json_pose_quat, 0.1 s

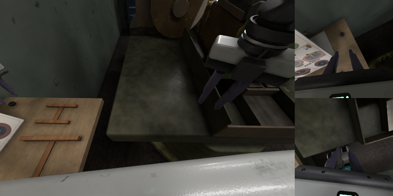R 300 -209 222, 0 0 -100, -54 -84 0, 35. L 474 580 108, 8 32 -94, 91 -41 -6, 40. Base. Head -5 54. Camera 143 -7 481, 58 -6 -81, -9 -100 0
{"right": {"position": [0.300, -0.209, 0.222], "rotation": [0.000, -0.960, 0.281, -0.001], "gripper": 0.035}, "left": {"position": [0.474, 0.580, 0.108], "rotation": [0.113, -0.830, -0.532, -0.122], "gripper": 0.040}, "base": [0.000, 0.000, 0.000], "head": [-0.095, 0.943]}

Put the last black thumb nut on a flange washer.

{"right": {"rotation": [0.000, -0.960, 0.281, 0.000]}, "left": {"position": [0.495, 0.623, 0.092], "rotation": [0.128, -0.784, -0.592, -0.140]}, "head": [-0.096, 0.943]}
